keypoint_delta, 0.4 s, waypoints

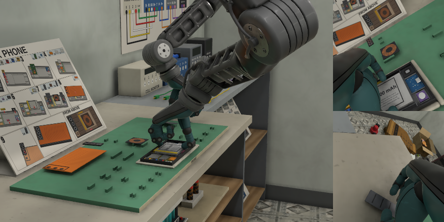R 54 404 1546, -9 99 -11, 97 11 21, 16, tips 17 25 106, 17 69 108, 6 43 74, -10 41 66. L 12 396 1230, 4 99 10, 93 0 -37, 32, tips 15 -14 111, 15 -79 112, 6 -45 64, -10 -42 58. Base. Camera 419, 0 24 97, 100 1 0

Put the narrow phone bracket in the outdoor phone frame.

R500513500496499499505500501t500500500i500500500m500500499r500500500 L500501500486500506514500494t500497500i500503499m500500501r500501500
